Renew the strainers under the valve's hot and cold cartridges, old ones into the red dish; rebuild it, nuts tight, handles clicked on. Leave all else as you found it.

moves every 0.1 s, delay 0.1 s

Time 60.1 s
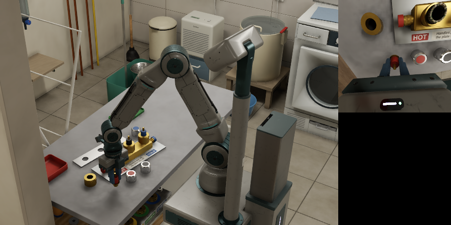C534 R445841640500600500569500572022e502714650

R500505500
hold
hold
R500500500500500500520
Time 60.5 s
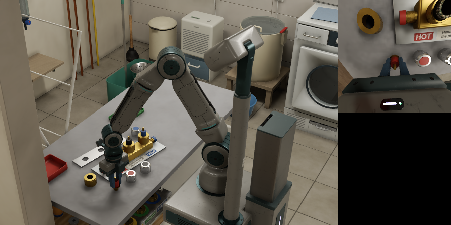C534 R445844640500600500569500572022e500716650

hold
hold
hold
R500494500
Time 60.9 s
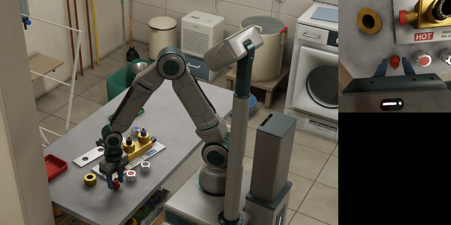C534 R445844640500600500569500572042e500716650

R500483500
R500473501
R500468503
R499470511
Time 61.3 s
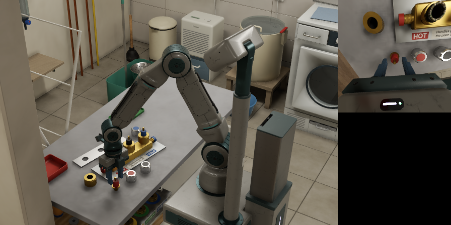C534 R445838640500600500569500572042e504713649

R497475524
R495482537
R493488547
R493494550
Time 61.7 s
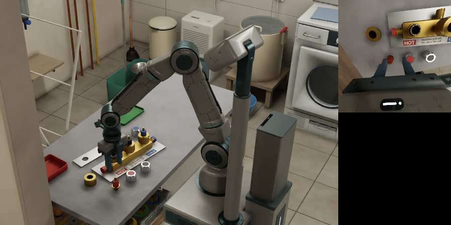C534 R444827651500600500569500572042e511710650

R493498551
R495503544
R496508532
R498509519
